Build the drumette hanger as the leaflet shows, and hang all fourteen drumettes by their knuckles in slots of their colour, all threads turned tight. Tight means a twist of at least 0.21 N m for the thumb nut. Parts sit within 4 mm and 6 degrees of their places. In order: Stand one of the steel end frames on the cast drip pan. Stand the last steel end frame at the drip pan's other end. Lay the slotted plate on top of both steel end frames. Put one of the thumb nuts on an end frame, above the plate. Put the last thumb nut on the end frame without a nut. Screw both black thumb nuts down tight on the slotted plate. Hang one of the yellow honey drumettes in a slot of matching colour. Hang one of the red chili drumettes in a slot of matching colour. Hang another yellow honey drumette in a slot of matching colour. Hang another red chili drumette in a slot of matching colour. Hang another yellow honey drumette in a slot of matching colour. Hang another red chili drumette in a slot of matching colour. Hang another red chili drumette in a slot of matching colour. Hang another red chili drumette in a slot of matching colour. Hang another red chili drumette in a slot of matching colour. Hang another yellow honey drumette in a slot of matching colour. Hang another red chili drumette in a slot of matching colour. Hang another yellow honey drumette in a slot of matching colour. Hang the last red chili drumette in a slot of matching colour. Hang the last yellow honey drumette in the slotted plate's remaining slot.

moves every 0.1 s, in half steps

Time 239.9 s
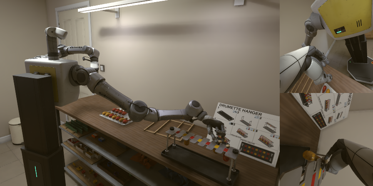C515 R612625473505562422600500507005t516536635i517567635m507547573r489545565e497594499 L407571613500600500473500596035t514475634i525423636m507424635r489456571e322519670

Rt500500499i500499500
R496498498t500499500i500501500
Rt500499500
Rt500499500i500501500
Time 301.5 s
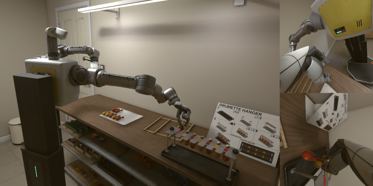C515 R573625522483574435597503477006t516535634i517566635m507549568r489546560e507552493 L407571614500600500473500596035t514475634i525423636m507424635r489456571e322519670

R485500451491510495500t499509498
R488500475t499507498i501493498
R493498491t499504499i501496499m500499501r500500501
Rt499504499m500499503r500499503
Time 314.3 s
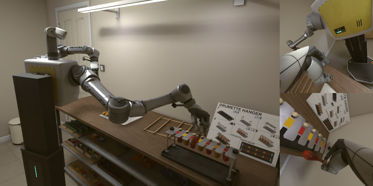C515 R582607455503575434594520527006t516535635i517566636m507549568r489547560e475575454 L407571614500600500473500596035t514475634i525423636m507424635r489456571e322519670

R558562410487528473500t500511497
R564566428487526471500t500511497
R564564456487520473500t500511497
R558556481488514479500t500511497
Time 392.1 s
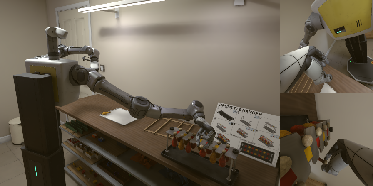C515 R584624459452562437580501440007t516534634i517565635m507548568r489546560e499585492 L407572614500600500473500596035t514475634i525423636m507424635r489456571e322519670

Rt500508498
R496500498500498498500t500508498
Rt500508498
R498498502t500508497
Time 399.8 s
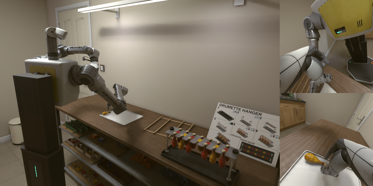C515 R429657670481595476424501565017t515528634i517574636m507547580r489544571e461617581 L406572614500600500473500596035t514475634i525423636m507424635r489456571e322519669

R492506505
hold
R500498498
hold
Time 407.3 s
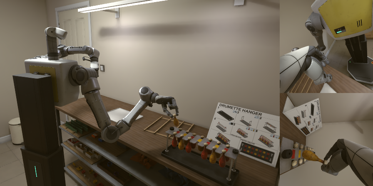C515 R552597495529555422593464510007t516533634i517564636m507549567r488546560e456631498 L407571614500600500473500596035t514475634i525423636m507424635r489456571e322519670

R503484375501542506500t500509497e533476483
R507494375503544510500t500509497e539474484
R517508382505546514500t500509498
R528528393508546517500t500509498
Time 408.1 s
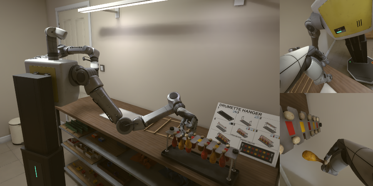C515 R563610460472564428587486453007t516533634i517564636m507549567r488546560e478618501 L407571614500600500473500596035t514475634i525423636m507424635r489456571e322519670

R564582520516522517500t500509497
R555566531513514513500t500509497
R541544532511508507500t500509497
R527524528t500509498
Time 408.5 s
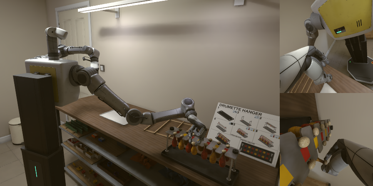C515 R575624466456566440581500441007t516533634i517564636m507549567r488546560e491607511 L407572614500600500473500596035t514475634i525423636m507424635r489456571e322519670

R512510517t500509498
Rt500509498
R498498500t500509498
Rt500509498
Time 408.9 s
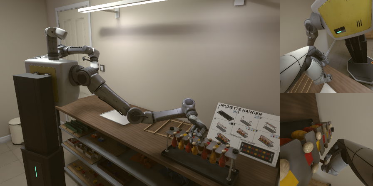C515 R576625468456567440581500442007t516533634i517564636m507549567r488546560e493606513 L407571614500600500473500596035t514475634i525423636m507424635r489456571e322519670

Rt500509498
Rt500509497
R496498500t500509497
R496498500t500509497
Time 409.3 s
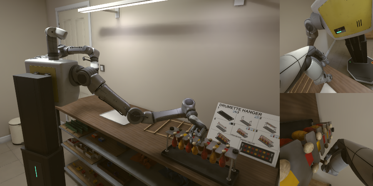C515 R577625468457567440581500442007t516533634i517564636m507549567r488546560e493606513 L407572614500600500473500596035t514475634i525423636m507424635r489456571e322519670

R496498500t500509498
Rt500509498
Rt500509498
Rt500509498
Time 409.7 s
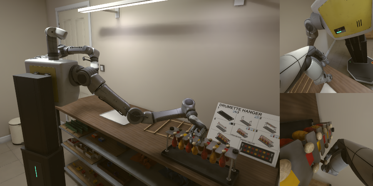C515 R576626468457567440581500442007t516533634i517564636m507549567r488546560e493606513 L407571614500600500473500596035t514475634i525423636m507424635r489456571e322519670

R500494502t500509498
R505488508t500509498
R509486515t500509497
R514492519t500509497
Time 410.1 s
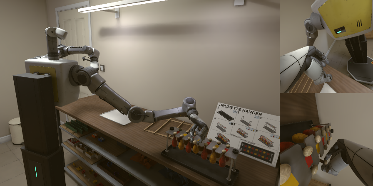C515 R578624470457567440581500442007t516533634i517564636m507549567r488546560e494605515 L407571614500600500473500596035t514475634i525423636m507424635r489456571e322519670

R516498521t500509497
R516498523t500509498
R514500521t500509498
R509504515t500509498
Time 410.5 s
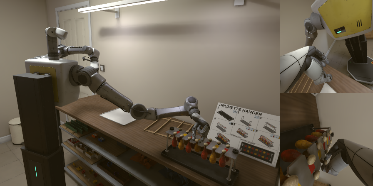C515 R582625475456567439581500442007t516533634i517564636m507549567r488546560e497601518 L407572614500600500473500596035t514475634i525423636m507424635r489456571e322519670

R505504510t500505499i501496499
Rt500500499i500499500
Rt500499500i500501500
hold
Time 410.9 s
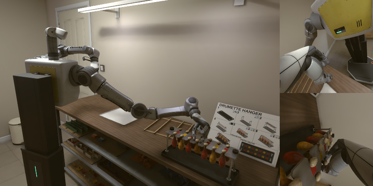C515 R583625475457567440581500442009t515532634i517566636m507549567r488546560e498600520 L407571614500600500473500596035t514475634i525423636m507424635r489456571e322519670

Rt500499500i500501500
Ri500501500
Rt499495500i499506500m500500501r500500501
Ri499507499m500500502r500498505
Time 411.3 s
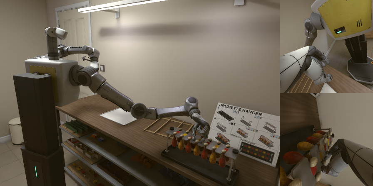C515 R583625475457567440581500442014t515529634i517569636m507549568r488546561e498600520 L407571614500600500473500596035t514475634i525423636m507424635r489456571e322519670

Rt499497500m500499508r501499506
Rt500501500m500499505r501499506
Rt500501500m500499508r500499506
Rm500500506r500499505
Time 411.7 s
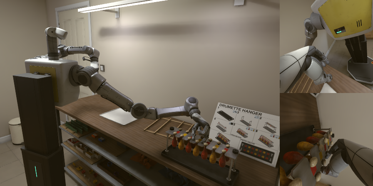C515 R583625475457567440581500442016t515528634i516574635m507547574r489544568e498600520 L407571614500600500473500596035t514475634i525423636m507424635r489456571e322519670

hold
hold
R496470500m500500501
R492440501500498498500
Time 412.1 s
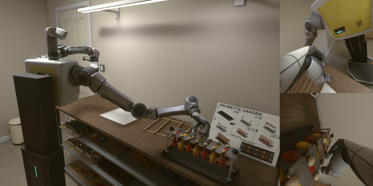C515 R583622476457567439581500442016t515528634i516574635m507547579r489544571e498600520 L407572614500600500473500596035t514475634i525423636m507424635r489456571e322519670

R479410510495492494500
R459398516493486493500
R445396515496494496500
R439404510502506504500
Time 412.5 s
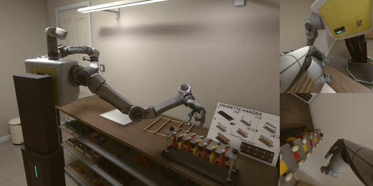C515 R575602478463567435584495447016t515528634i516574635m507547580r489544571e495604516 L407571614500600500473500596035t514475634i525423636m507424635r489456571e322519670

R448422505505512508500
R462446501505510508500e516480525
R480470500503508506500e512486525
Re507492515
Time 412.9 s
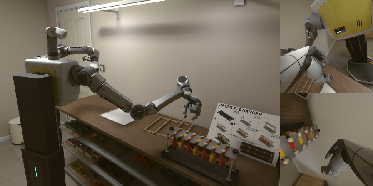C515 R569593479457567440581500442016t515528634i516574635m507547580r489544571e497602519 L407572614500600500473500596035t514475634i525423636m507424635r489456571e322519670

hold
R496498498
hold
hold
R496498498
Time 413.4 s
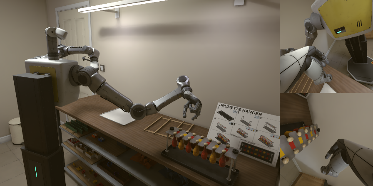C515 R569593479456567440581501441016t515528634i516574635m507547580r489544571e497601519 L407571614500600500473500596035t514475634i525423636m507424635r489456571e322519670

hold
hold
hold
R505490508500492500500e504498518
R514484519500484498500e503498534
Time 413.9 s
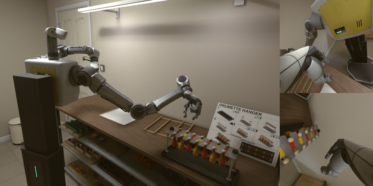C515 R570592480458567438583501444016t515528634i516574635m507547580r489544571e497601520 L407571613500600500473500596035t514475634i525423636m507424635r489456571e322519670

R527496536500474498500e499504536
R538514547502464498500
R545536552502456498500
R545548550502454498500
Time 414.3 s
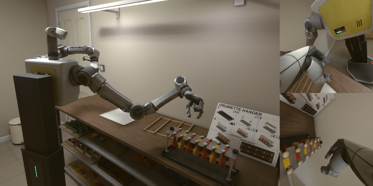C515 R579596490476568430595500468016t515528634i516574635m507547580r489544571e496604526 L407572614500600500473500596035t514475634i525423636m507424635r489456571e322519670

R530558537504452498500
R512562523508454497500
R499562512508458497500
R495556507508464499500
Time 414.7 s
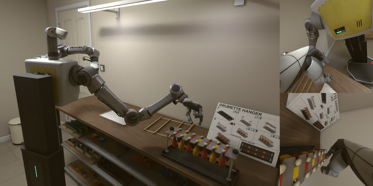C515 R583609495499570429600500498016t515528634i516574635m507547580r489544571e487614525 L407571614500600500474500596035t514475634i525423636m507424635r489456571e322519670

R494548505506474499500
R496538502504486500500
R498522500
R498506498
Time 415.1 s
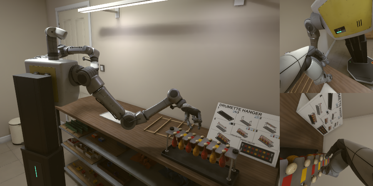C515 R584616495505572431600500507016t515528634i516574635m507547580r489544571e482619522 L407571614500600500473500596035t514475634i525423636m507424635r489456571e322519670

hold
hold
hold
hold
R496516498t500501500
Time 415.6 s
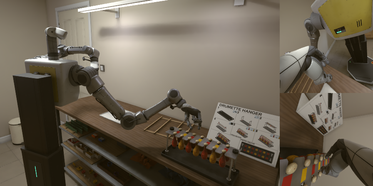C515 R583616495505572431600500507016t515528634i516574635m507547580r489544571e482620522 L407571614500600500473500596035t514475634i525423636m507424635r489456571e322519670

R496534496t501506499i501496499m500500499r500500499
R494542497t500500501i500500501m499500501r500499500
R496536496t500502500i500499500m499500501
R496520498t499497500i499501500r500500501
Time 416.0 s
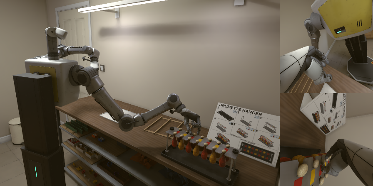C515 R583625495505572431600500507014t515530634i517573635m506547580r489543571e479622522 L407571614500600500473500596035t514475634i525423636m507424635r489456571e322519670

R496506498
hold
Rt500502500
Rt501505500i500497500
hold
